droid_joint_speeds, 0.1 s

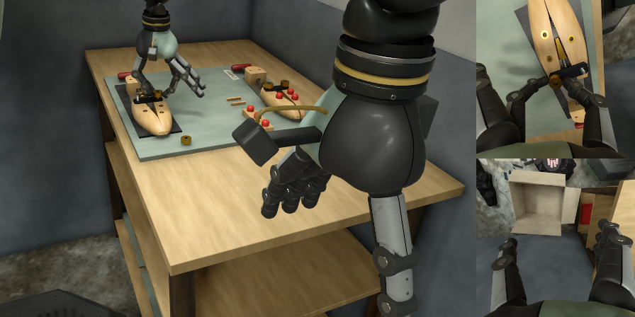R joints 6 120 -20 106 -68 25 14, 375 -570 221, 0 0 -100, 0 100 0, 126, tips 0 -75 145, 23 74 147, 0 74 147, -23 74 147. L joints 99 32 -112 124 -73 -3 155, 407 143 70, -2 1 -100, -91 42 2, 20, tips 0 20 145, 23 -102 129, 0 -18 147, -23 -102 129. Torso joints 746. Base. Camera 181 -767 467, 38 76 -53, 91 -41 6

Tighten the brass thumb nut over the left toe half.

[0.00, 0.00, 0.00, 0.00, 0.00, 0.00, 0.00, 0.00, 0.000, 0.000, 0.000, 0.000, 0.000, 0.000, 0.000, 0.000, 0.000, 0.000, 0.000, 0.000, 0.02, 0.00, -0.02, 0.01, 0.01, 0.00, -0.56, 0.97, 0.000, 0.000, 0.000, 0.000, 0.000, 0.000, 0.000, 0.000, 0.000, 0.000, 0.000, 0.000, 0.000, 0.000, 0.000, 0.00]
